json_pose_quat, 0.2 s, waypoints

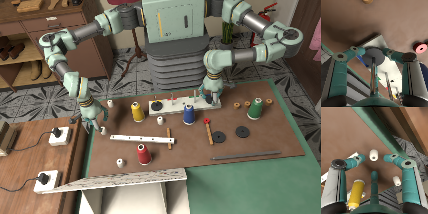R 453 -403 81, 0 0 -100, -97 -25 0, 50, tips 0 -33 147, 29 16 147, -28 16 147. L 354 134 42, 0 0 -100, 100 -1 0, 51, tips 0 30 146, 29 -16 146, -32 -19 147. Base. Camera 1073 -63 878, -64 -5 -76, 6 99 -12
{"right": {"position": [0.453, -0.403, 0.081], "rotation": [0.001, 0.789, -0.614, 0.000], "gripper": 0.050, "thumb": [0.000, -0.033, 0.147], "index": [0.029, 0.016, 0.147], "middle": [-0.028, 0.016, 0.147]}, "left": {"position": [0.354, 0.134, 0.042], "rotation": [0.001, 0.710, 0.704, 0.000], "gripper": 0.051, "thumb": [0.000, 0.030, 0.146], "index": [0.029, -0.016, 0.146], "middle": [-0.032, -0.019, 0.147]}, "base": [0.000, 0.000, 0.000]}

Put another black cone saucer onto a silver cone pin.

{"right": {"index": [0.029, 0.017, 0.147], "middle": [-0.029, 0.016, 0.147]}, "left": {"position": [0.364, 0.140, 0.095], "rotation": [0.002, 0.710, 0.704, 0.001], "gripper": 0.069, "thumb": [0.000, 0.044, 0.146], "index": [0.038, -0.022, 0.146], "middle": [-0.040, -0.024, 0.147]}}
